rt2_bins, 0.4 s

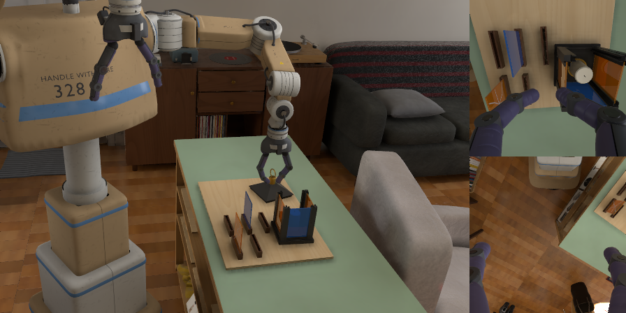R 343 -52 607, 0 -1 -100, 0 100 -1, 126, tips 0 -74 146, 0 74 147. L 337 453 210, 1 1 -100, 54 84 2, 18, tips 0 17 146, 0 -17 147. Base. Camera 1147 -553 939, -62 64 -46, 69 72 6

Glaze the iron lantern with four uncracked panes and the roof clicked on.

0 128 128 128 128 128 128 0 128 128 128 128 128 128 89 108 99 127 128 132 218 128 128 128 128 128 128 128 128 128
